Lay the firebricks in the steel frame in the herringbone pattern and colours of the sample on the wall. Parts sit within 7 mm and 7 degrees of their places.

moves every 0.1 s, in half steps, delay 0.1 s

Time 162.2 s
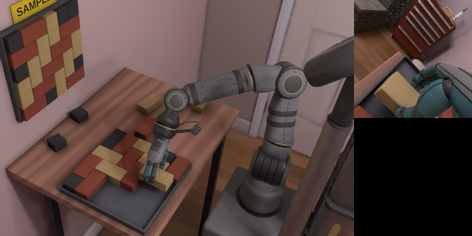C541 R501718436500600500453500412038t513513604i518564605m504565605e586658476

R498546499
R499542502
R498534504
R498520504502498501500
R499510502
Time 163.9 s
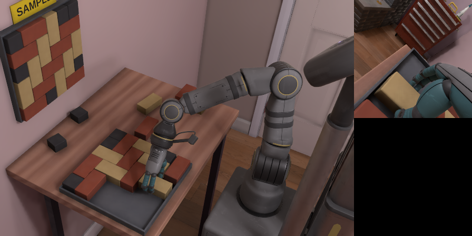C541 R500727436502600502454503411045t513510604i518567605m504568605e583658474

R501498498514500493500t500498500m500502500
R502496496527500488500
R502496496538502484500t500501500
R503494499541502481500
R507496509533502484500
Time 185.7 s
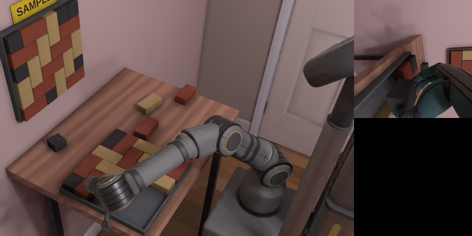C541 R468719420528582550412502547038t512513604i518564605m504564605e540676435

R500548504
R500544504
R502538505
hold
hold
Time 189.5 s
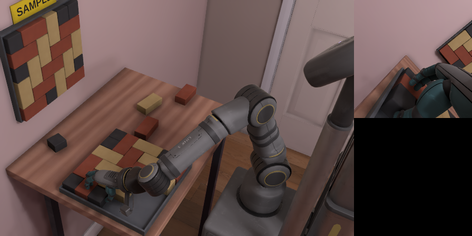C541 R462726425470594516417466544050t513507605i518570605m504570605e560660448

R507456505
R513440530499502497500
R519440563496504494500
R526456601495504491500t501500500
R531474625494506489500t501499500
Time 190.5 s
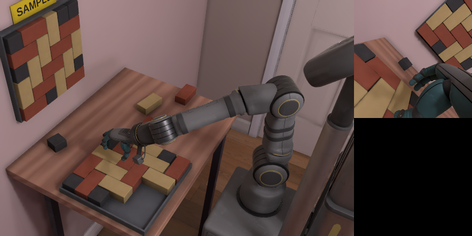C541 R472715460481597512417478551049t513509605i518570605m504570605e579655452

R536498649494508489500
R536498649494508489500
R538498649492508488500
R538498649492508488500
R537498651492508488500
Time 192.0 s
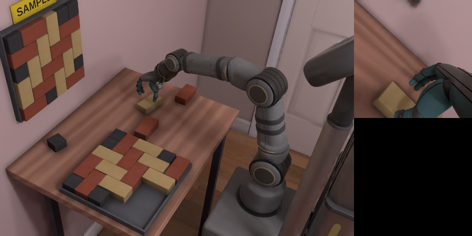C541 R490721528500600500421500562049t513509605i518570605m504570605e570657464

hold
R500500500
hold
hold
R500500500
R498502499
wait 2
R500500500
hold
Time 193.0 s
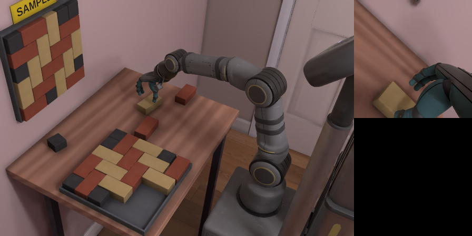C541 R489721528500600500421500562049t513509605i518570605m504570605e570657464

hold
R502512501
R502524501502500501500
R502536501
R502536501
R502528501
hold
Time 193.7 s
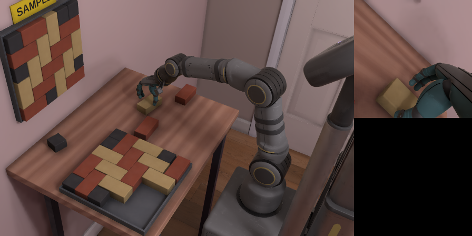C541 R490726528500600501421499562049t513509605i518570605m504570605e569658465

hold
hold
hold
R500502500t500503500i499497500m500497500
R500504500t500505500i499495500m500495500
hold
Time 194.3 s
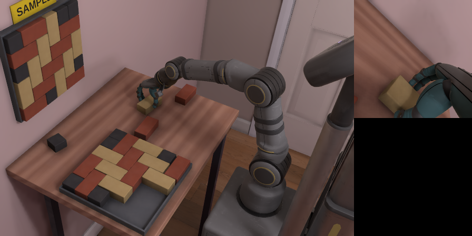C541 R490728528500600501421499562047t513510605i518569605m504569605e569658465

R499504502t500504500i500495500m500495500
Rt500499500i500499500m499500500
R500502500t500509499i500494499m500497499
Rt501518496i500489498m500495498
R500496500t502525494i500485497m500492498
R500474500i500485497m500492498
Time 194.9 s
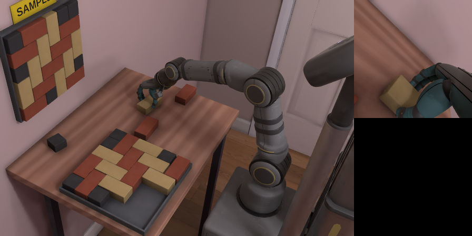C541 R490728528500600501422499562039t513514604i518565605m503566605e569658465

R498448499t502524494i499483497m500490498
R498420490500494500500
R499406473500488500500
R496420444500474500500
R494444414500462500500
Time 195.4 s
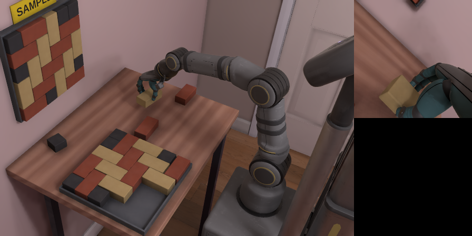C541 R489715525500600501418499558038t513514604i517565605m503565605e572656462

R492472392500452500500
R490488382500448500500
R489496380500446500500
R490498378498446499500
R490498378498446499500
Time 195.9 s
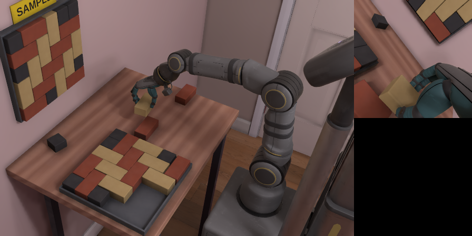C541 R488712503500600501404499527038t513514604i517565605m503565605e580655457

R490498378498446499500
R490498378500446500500
R490498378500444500500
R489498380500444500500
R489498380498446499500
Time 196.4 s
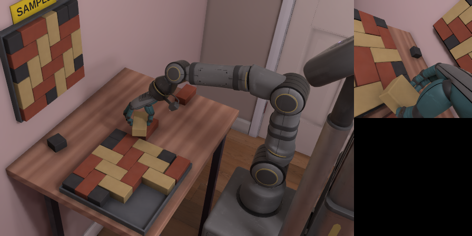C541 R485712479499600501400499490038t513514604i517565605m503565605e583655455

R489500380498446499500
R490500378498446499500
R490498378500446500500
R490498378500446500500t501525493
R490498378500446500500
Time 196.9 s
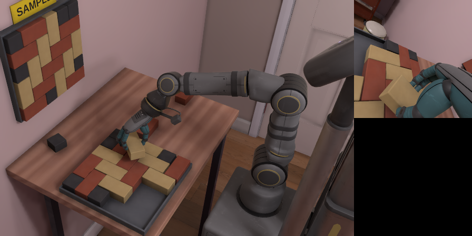C541 R483712455500600501411500455038t513514604i517565605m503565605e582655454

R490498378500446500500
R489498380500446500500
R491498380498446499500
R491502380498444499500
R490508382498446499500
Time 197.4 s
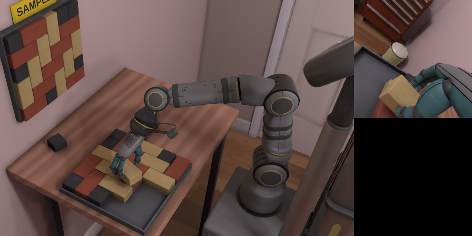C541 R481712431500600501433500426038t513514604i517565605m503565605e574655454

R491518396500452500500
R493528416500462500500
R497524446500476500500
hold
R500504491
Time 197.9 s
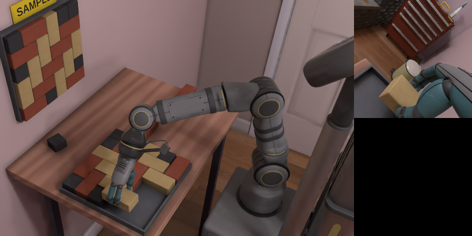C541 R480717415500600501453501412038t513514604i517565605m503565605e566657453

hold
hold
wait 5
Rt500524494m501491498
R501496503
hold
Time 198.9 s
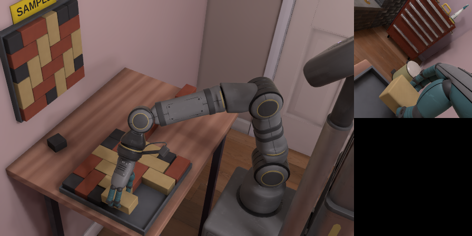C541 R480717415500600501453501412038t512514604i517565605m503566605e565658453

hold
R501508503501500503500
R501520503504500506500
R501532503
R501538503
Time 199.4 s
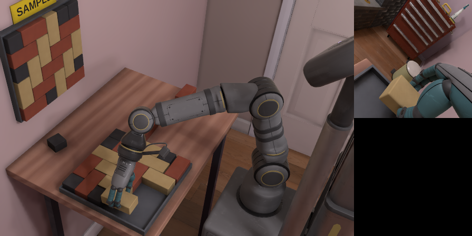C541 R480719415499600502453501412038t511514604i517565605m504566605e566657453

R499540502t503524494
R497536501
R494528499
R492520499
hold
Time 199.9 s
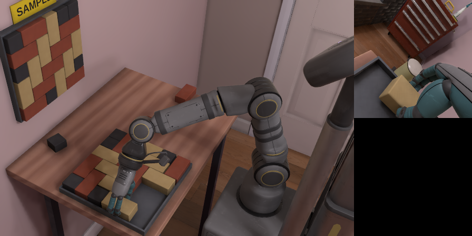C541 R479726415498600502453501412038t512514604i517565605m504566605e564658453

hold
hold
hold
Rt501513498i500492499m500495499
Rt499500500i500500501m500500501
Rt500499500i500501500m500501500
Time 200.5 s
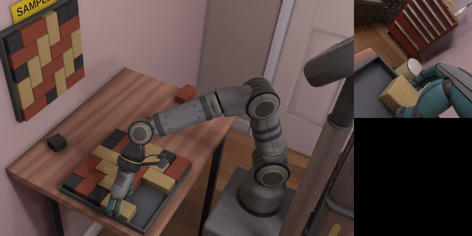C541 R479727414497600502453501412040t512513605i517565606m504566605e563658453

Rt500499500i500502500m500502500
Rt500499500i500502500m500502500
R499498502t500498500i500503500m500503500
Rt500495500i500504500m500504500
R499494502t500496500i500503500m500502500
R501472503t500498500
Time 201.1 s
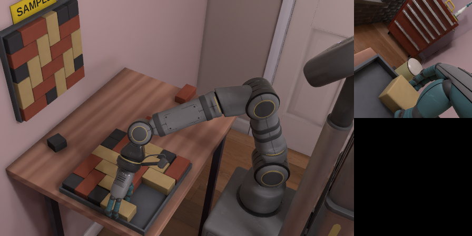C541 R479727414497600502453501412050t512508605i517570606m504570606e563658453

R502450510500504500500
R505434533500516500500t500501500
R509436559498530499500
R511452581498542499500
R513474595498550499500
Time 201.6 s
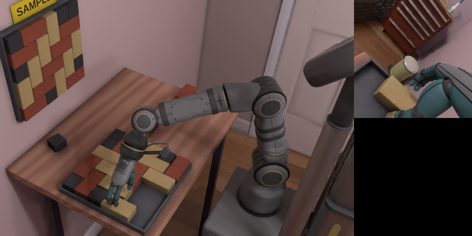C541 R480717421498600502442501418050t512508605i517571606m504570606e570656453

R515488600498552499500
R516496605498554499500
R516498605498554499500
R514500604498554499500
R514500604500554500500
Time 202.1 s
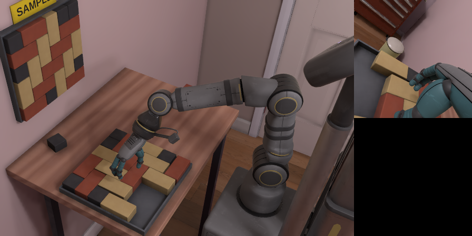C541 R482715441499600501417500444050t512508605i517571606m504570606e580655454

R516500605500554500500
R516498605500554500500
R516498605498552499500
R514498604498552499500
R515500602498554499500
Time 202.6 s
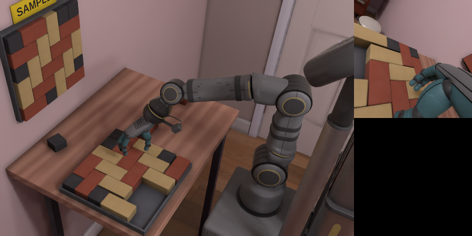C541 R485715461500600501403500477050t512508605i517571606m504570606e586655453

R515500602500554500500
R516500603500554500500
R516498605500554500500
R516500605500554500500
R514504604499554502500
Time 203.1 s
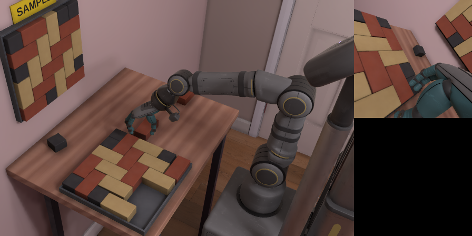C541 R488715481500600500401500513050t512508605i517571606m504570606e587655453

R513514601499552502500
R514528589499546502500
R510538572500538500500
R508532547500524500500
hold
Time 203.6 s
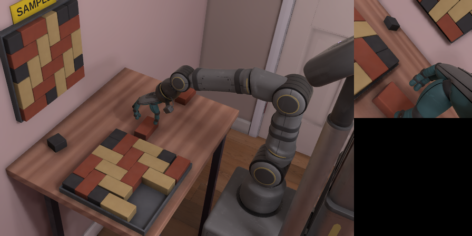C541 R491720497499600500409500541050t512508605i517571606m504570606e584655454

R502508512
hold
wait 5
R498500499
hold
hold
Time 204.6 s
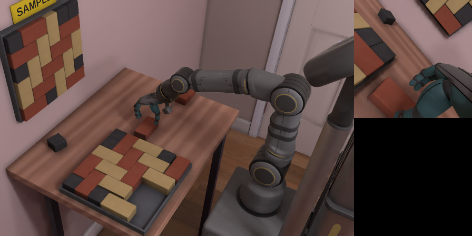C541 R491721498499600500410499543050t512508605i517571606m504570606e583655454

hold
hold
R499512502
R500526500
R500538500500502500500
R500538500
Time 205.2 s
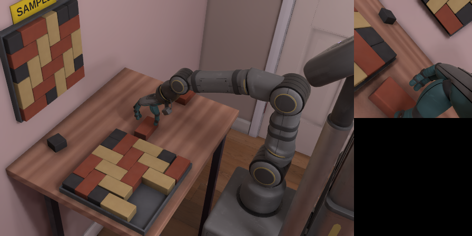C541 R491723498499600500410499543050t512508605i517571606m504570606e583655455

R499528502
hold
hold
hold
hold
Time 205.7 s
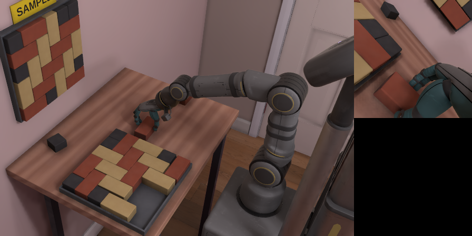C541 R491728498499600500410499544050t512508605i517571606m504570606e582655455

R500502500t500502500i500499500m500497500
R500504500t500505500i500497500m500495500
Rm500495500
Rt500505500i500496500m500494500
Rt501500500i500495500m500499500
Rt500499500i500495500
Rt500500499i500499499m500498499
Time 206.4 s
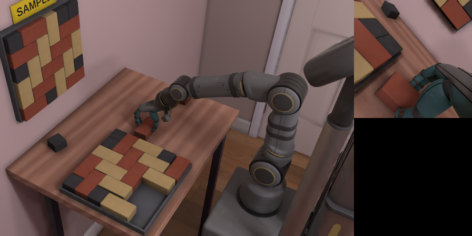C541 R491728498499600500410499544042t513511605i517566606m504566606e581655455

R499498502t500511499i500495499m500495499
R499478502t501521496i500490498m500493498
R500454500t502527494i500485497m500491498
R500428496t502525494i500485497
R501412483t502525494i500484496m500489497
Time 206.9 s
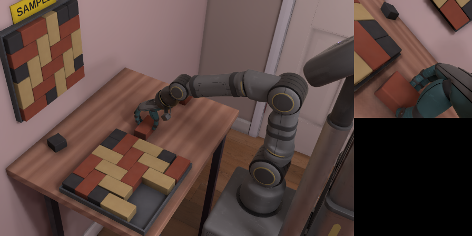C541 R491725498499600500410499544039t513514604i518565605m504565605e583655455

R504420451
R506440415
R508464386500502500500
R509482369
R508492362
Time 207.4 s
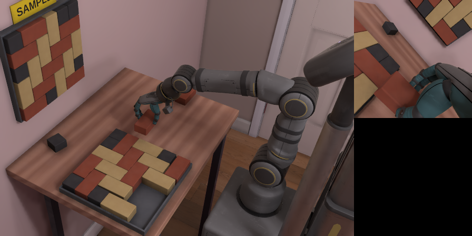C541 R492713485499600500410499544038t513513604i518564605m504564605e591655449

R509498358500502500500
R509500358
R509500358500502500500
R509498358
R509500358498502499500
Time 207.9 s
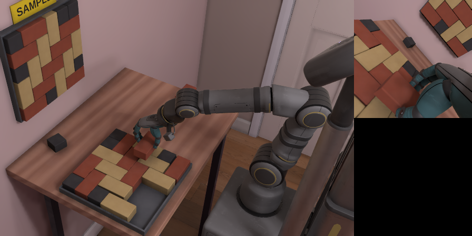C541 R493712457499600501411499545038t513513604i518564605m504564605e596656444

R509502358498502499500
R510508362
R509520384
R506528411
R503524447
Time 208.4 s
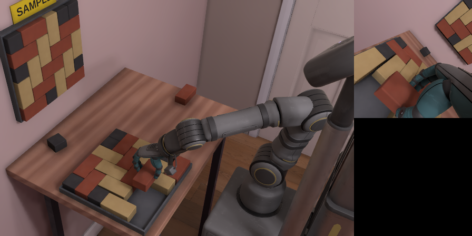C541 R495714430499600501411499546038t513513605i518564605m504564605e594656442

R500514474
hold
hold
hold
hold
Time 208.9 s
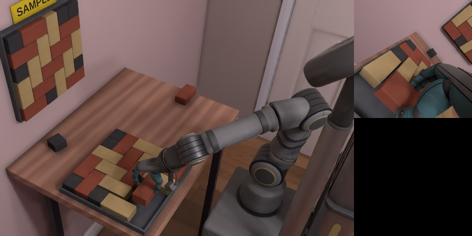C541 R495717425499600500411499546038t513513605i518564605m504564605e593656442

R501512503499502502500
R501526503
R501540503499500502500
R500548504499500502500
R500544504
R500536504
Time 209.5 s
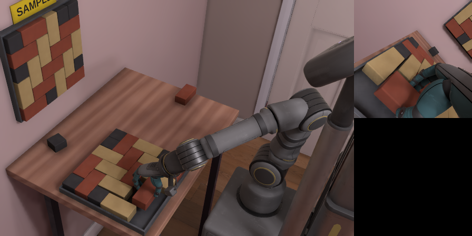C541 R495723425498600500412498547038t513513605i518564605m504564605e592656442

R501522503
hold
hold
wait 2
Rt501513498i499492499m500495499
Rt500499500i500499500m500499500
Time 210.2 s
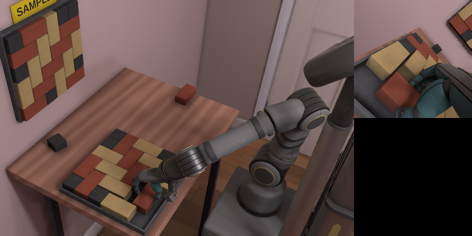C541 R495727426498600500412498547038t513513604i518564605m504564605e591656442

Ri500501500m500501500
Rt500499500i500501500m500502500
Rt500499500i500502500m500502500
Rt500498500i500503500m500503500
Rt500495500i500505500m500504500
R499498502501500503500t500497500
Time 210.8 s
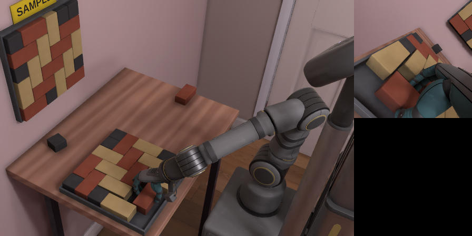C541 R496727425498600500412498547047t513509605i518568605m504569606e591656442

R502496501508500512500i500502500
R504496500515500526500
R505494498522500536500t500501500
R504496500524502541500
R496496505522502536500
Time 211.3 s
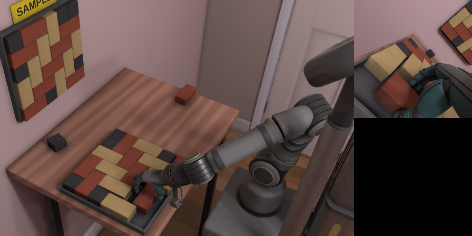C541 R496726425482598509414480546050t513508605i518571605m504570605e598658436

R484498511517500527500
R473498517508500517500
R467500521
R470500520
R476500516
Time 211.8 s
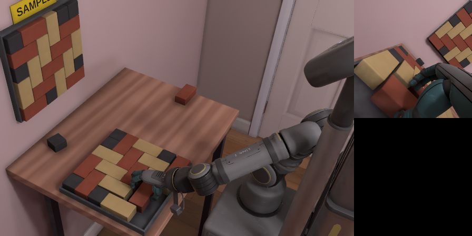C541 R491726428470594516417466545051t513507605i518571605m504570605e598661429

Rt500502500
hold
Rt500502500
hold
Rt500503500
hold
R499496502
R502478501
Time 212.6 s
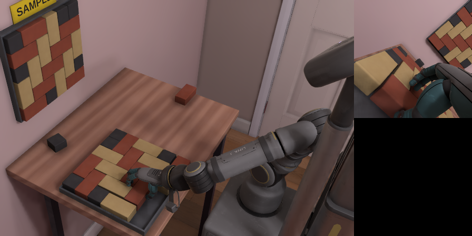C541 R489726429470594516417466545050t513508605i518571605m504570605e597661429

R501458503
R480442515498502499500
R452440536494506499500
R420456559489508500500t500501500
R400476574486510498500t500499500e397474571
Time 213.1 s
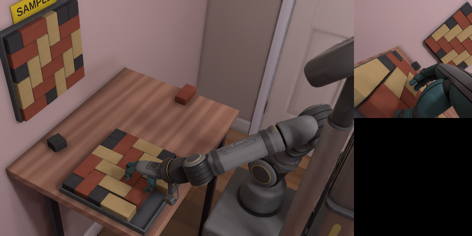C541 R486718431471594515418467546048t513510605i518571605m504570605e593658434

R394490578485510500500e378476615
R398494575484510502500e371490658
R399492576483510504500t500499500e375510668
R394494578483512504500e380532651
R385498585481512503500e386550618
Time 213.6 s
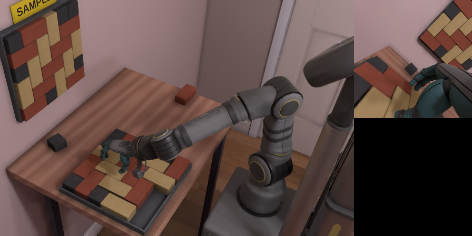C541 R466715445472596507421473555049t513509605i518571605m504571605e570657461

R379504587481512503500e391560590
R378506591481512503500e398568569
R378506591483512504500e401572553
R379506589483512504500
R379508589483512504500
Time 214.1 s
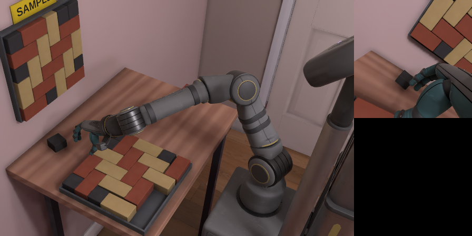C541 R443715462471596498426479564049t513509605i518571605m504571605e549670476

R388516582483512504500
R407528569488508503500
R433534549489506504500
R461526529
hold
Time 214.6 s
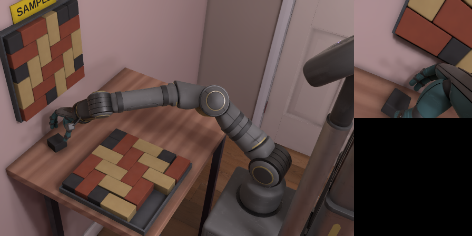C541 R424720475470595490431485571049t513509605i518571605m504571605e535684476

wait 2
R500498500
hold
R500502500
R501512498
R502522496
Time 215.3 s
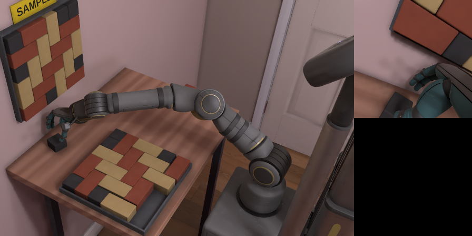C541 R422721476468594490431485571049t513509605i518571605m504571605e535685476

R501528498
R501532498
R500534500
R502530501
R502520501
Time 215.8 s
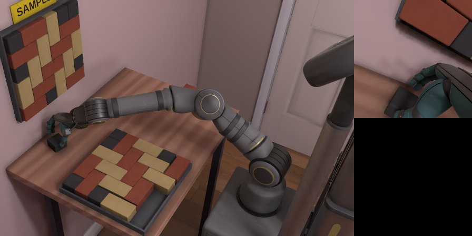C541 R422726476468594490431485571049t513509605i518571605m504571605e534685477

hold
R501504503500502500500
R499500502
hold
hold
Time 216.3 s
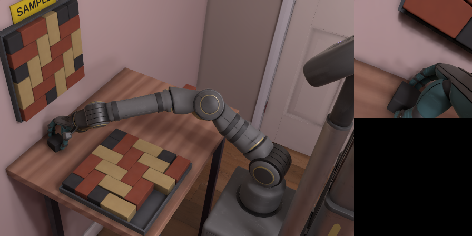C541 R422729476468594490432485572049t513509605i518571605m504571605e534686477

hold
hold
hold
R502498501
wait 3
R502502501t500504500i500495500m500495500
R502504501t500505500e499506506
Ri500495500m500495500
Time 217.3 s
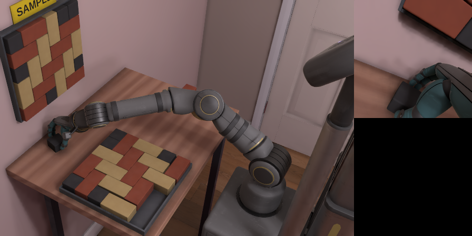C541 R422729476468594490432485572044t513511605i518567605m504568606e534686477

Rt500504500i500495500m500494500
Rt500504500i500497500m500498500
Rt501514498i500492499m500496499
Rt502524495i500487498m500494498
R501498503t502525494i500485497m500492497
R502480501t501525493i499483496m500490497
R505456498t501525494
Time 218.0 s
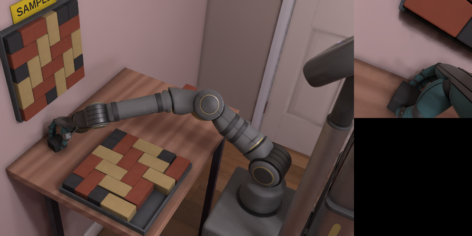C541 R422729476468594490432485572039t513514604i518565605m504566605e534686478

R514428493502498501500
R526412485500494500500
R545416476500480500500
R562430464500468500500
R574454456500456500500e578446541
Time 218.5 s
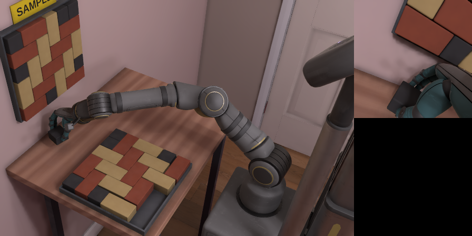C541 R427716473469594489428484568039t513513605i517565605m503565605e541679478

R578474451500450500500e579456545
R578488451500448500500e575468548
R576496450500446500500
R576498450500446500500
R574500449499444497500
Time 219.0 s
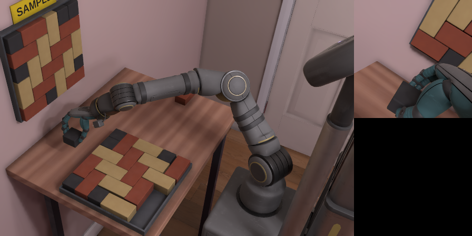C541 R441712463474594479410484541039t513513605i517565605m503565605e555672487

R574500449498444499500
R574500449498446499500
R574498449500446500500e535536559
R576496450500446500500
R575496452500444500500
